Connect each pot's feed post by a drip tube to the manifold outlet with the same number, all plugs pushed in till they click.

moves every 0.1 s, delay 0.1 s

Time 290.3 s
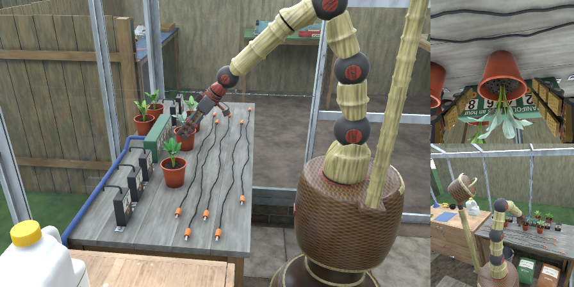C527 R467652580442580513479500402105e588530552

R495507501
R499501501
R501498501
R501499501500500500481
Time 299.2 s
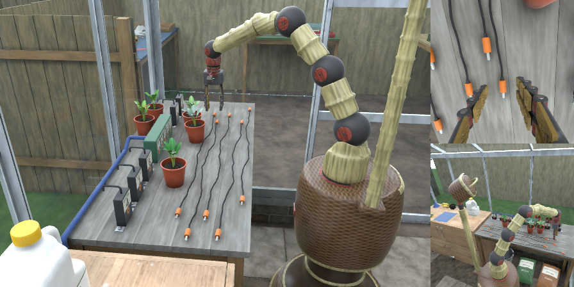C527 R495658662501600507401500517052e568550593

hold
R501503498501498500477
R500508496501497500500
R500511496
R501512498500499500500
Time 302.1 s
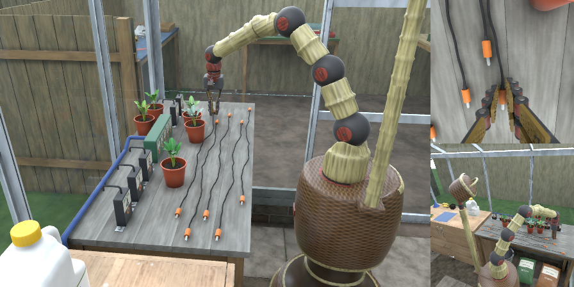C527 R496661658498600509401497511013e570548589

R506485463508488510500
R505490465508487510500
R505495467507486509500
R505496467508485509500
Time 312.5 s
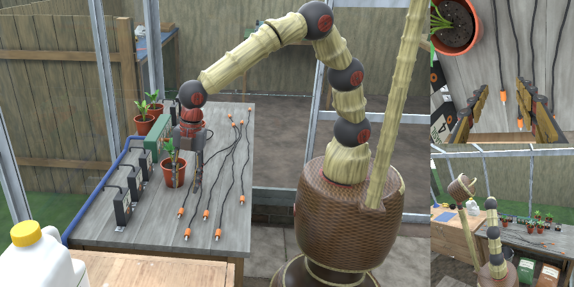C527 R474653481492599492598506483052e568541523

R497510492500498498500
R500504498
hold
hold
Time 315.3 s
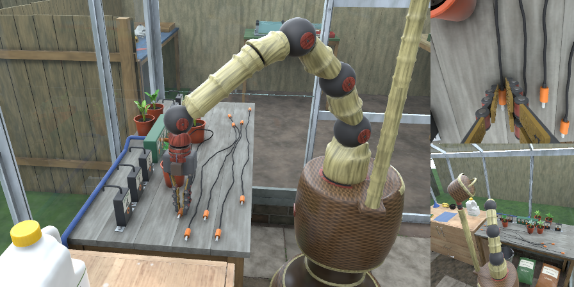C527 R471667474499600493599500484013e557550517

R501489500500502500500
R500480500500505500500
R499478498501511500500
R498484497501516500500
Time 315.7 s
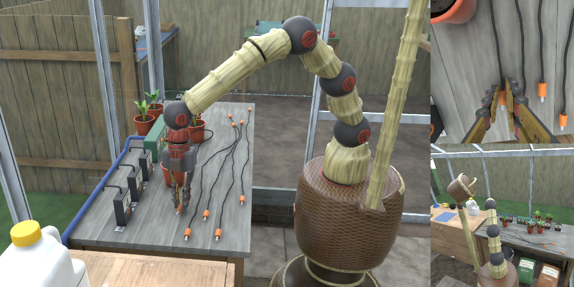C527 R471663474499600493598500479013e559549517

R495489494501519500500
R493492493500520500500
R492495492500520500500
R493497492500520500500
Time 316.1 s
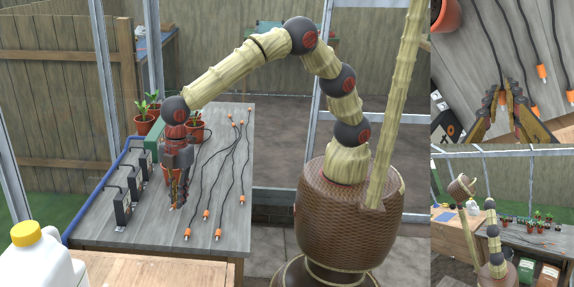C527 R468659471497600495588500453013e559549516

R493497492500520500500
R493497492500520500500
R493499493500520501500
R492499492500520501500
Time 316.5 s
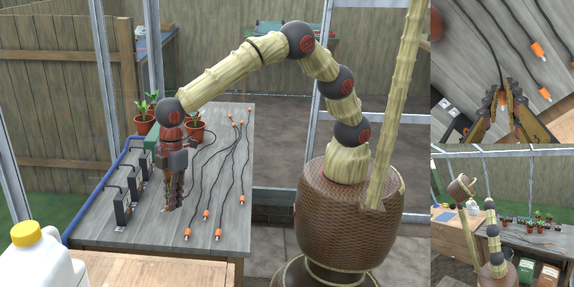C527 R465659467496600496570500429013e556551514

R492499493500520501500
R492499493500520500500
R491499494500520501500
R490498495500520501500
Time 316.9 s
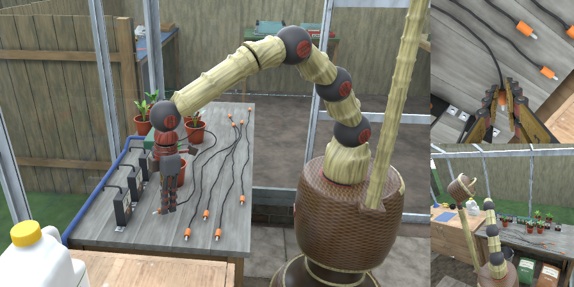C527 R461659464495600497547500412013e553554511

R491499496500520501500
R490499496499520501500
R490500497499520501500
R490499498499520501500
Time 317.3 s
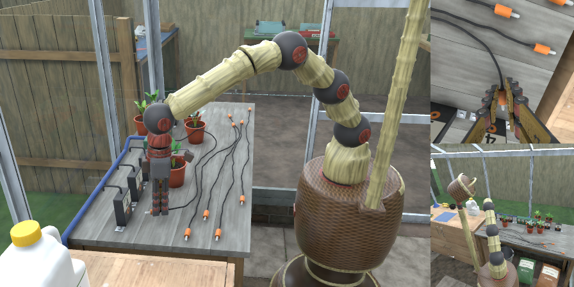C527 R456660462493600499519500402013e551557509

R490499500500518501500
R490499501500515501500
R488499501500510501500
R488499502500506501500
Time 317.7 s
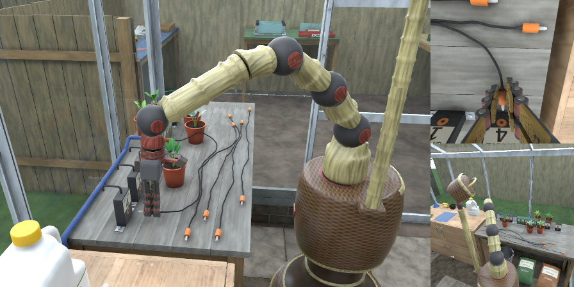C527 R451660461492600500494500400013e547561507

R492498502
hold
hold
hold
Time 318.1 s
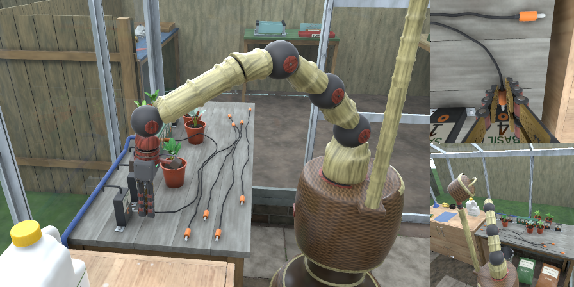C527 R448660461492600501491500400013e545563507

hold
hold
R497499502500500499500
R494498502
R493499502499500499500
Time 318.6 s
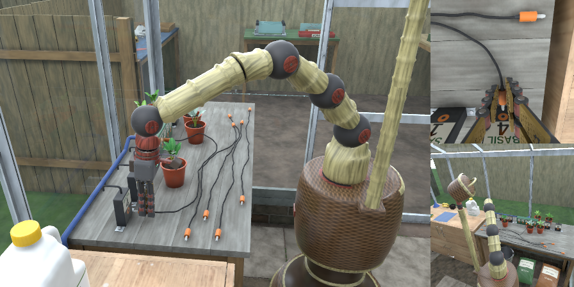C527 R447660462493600501491500400013e544565507

R494498502
R495497502
R494497501
R494498501
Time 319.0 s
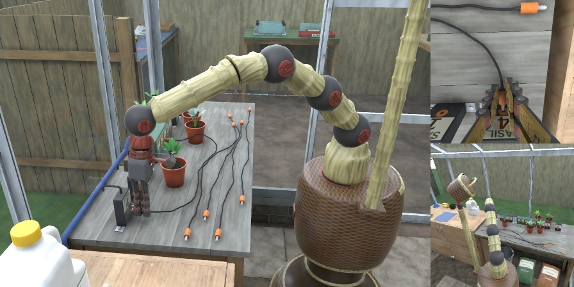C527 R444660462493600500491500400013e542566507

R493499501
R495499502
hold
hold
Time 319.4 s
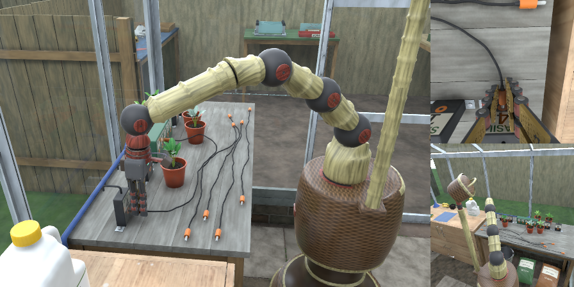C527 R443660462494600500491500400013e540569507

hold
R494498503
R491497504
R488497505500501501500
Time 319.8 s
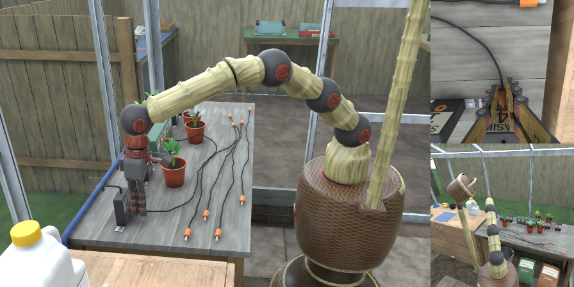C527 R442660462494600500491500400013e539570507

R486496506
R484496506
R484496506
R485496507501502504500
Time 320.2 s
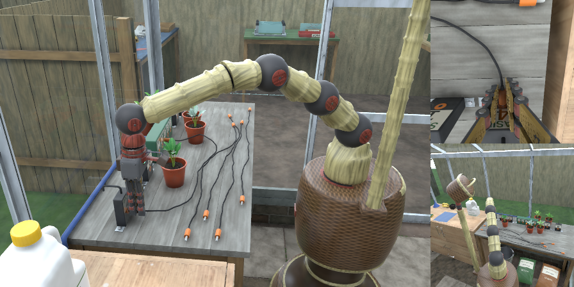C527 R441660462497600500491500400013e536573506

R489495508
R493496506500501505500
R498497503500500505500
R501498502
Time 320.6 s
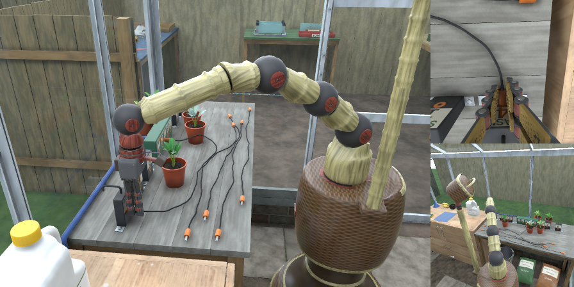C527 R440660462497600500491499400013e536574506

R504498501501500503500
hold
hold
R503498502501500501514
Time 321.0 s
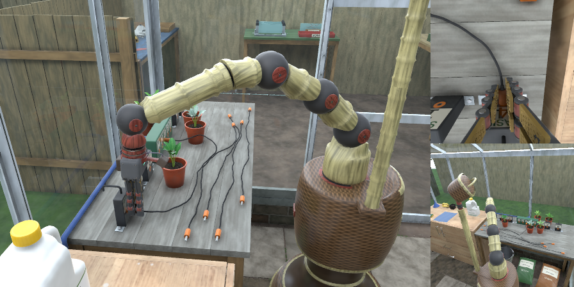C527 R440660462494600500491499400013e538570507

hold
hold
hold
hold
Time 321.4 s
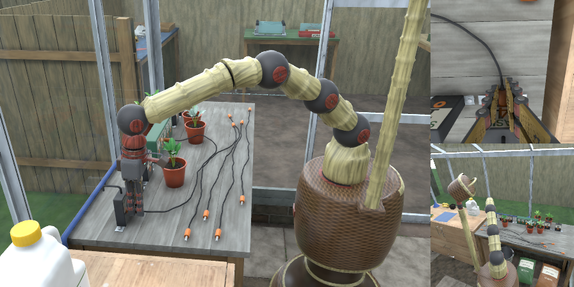C527 R440660463494600500491500400016e539570507

hold
R502496501
R506488500
R512478498500499500500
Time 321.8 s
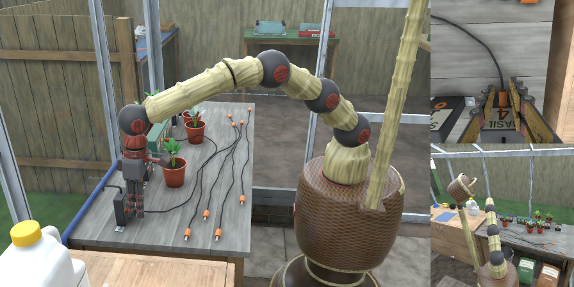C527 R441660463493600501491500400027e539570506

R518479496500492500500
R522486495500485500525
R520494495500482499500
R517496495500481499500
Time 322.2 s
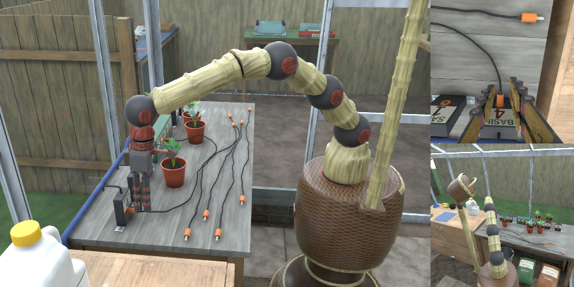C527 R447653461493600500502500400027e545563507

R516497496500480499500
R517496496500480499500
R517496496500480499500
R517498496500480500500
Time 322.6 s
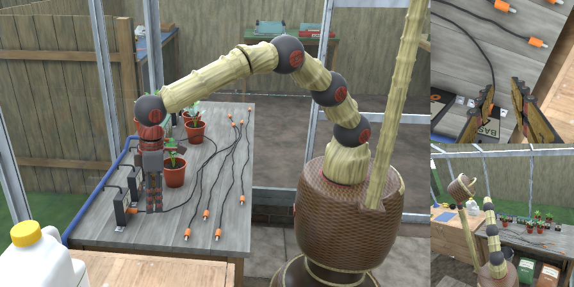C527 R454653459495600498530500405036e549559507

R517499496500480500500
R517498496500480500500
R516498495499480499500
R517498495499480499500
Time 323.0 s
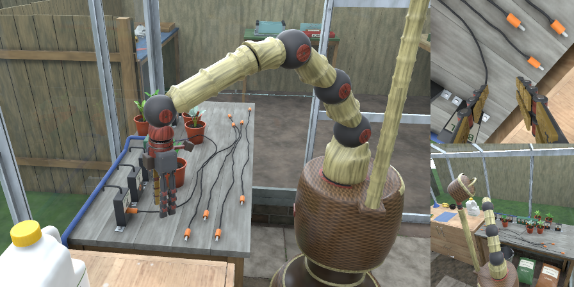C527 R461653456495600497557501418052e553556508

R516499496500481500500
R517498496500481500500
R517499496499480500500
R516499496499480500500
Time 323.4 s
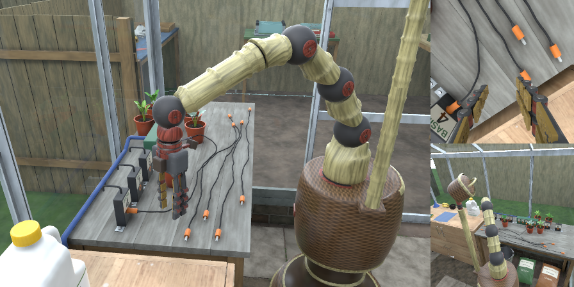C527 R467653454497600496578500438052e557553508

R516500496499480500500
R516500495499481500500
R516501496499482500500
R514503497500484501500
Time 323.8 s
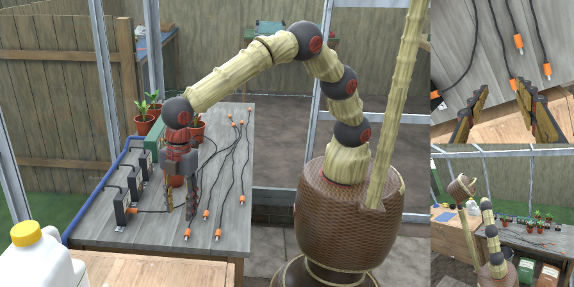C527 R473653452498600494593499463052e560550508

R511506498500488501500
R508508498499492500500
R505506500
R502502501500499500500
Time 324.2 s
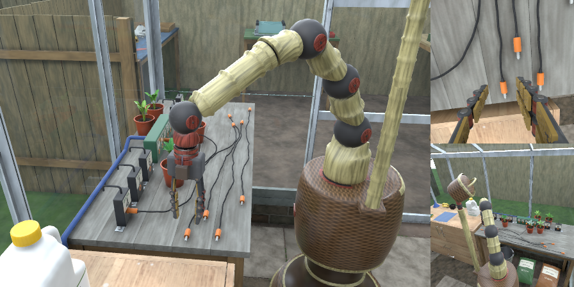C527 R478656450499600493598500481052e562549508

R501498501
hold
hold
hold
